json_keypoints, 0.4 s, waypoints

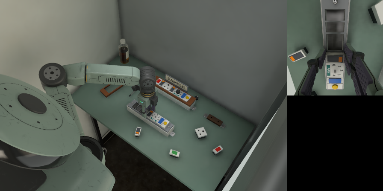R 639 84 61, 0 -1 -100, 100 3 0, 41. Base. Camera 94 -374 1130, 45 40 -80, 65 -76 -1
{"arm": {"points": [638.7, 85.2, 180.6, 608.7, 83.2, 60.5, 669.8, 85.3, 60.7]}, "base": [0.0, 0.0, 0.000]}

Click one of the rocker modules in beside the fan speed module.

{"arm": {"points": [639.4, 84.7, 181.6, 600.6, 83.0, 61.7, 677.9, 85.5, 61.6]}, "base": [0.0, 0.1, 0.000]}
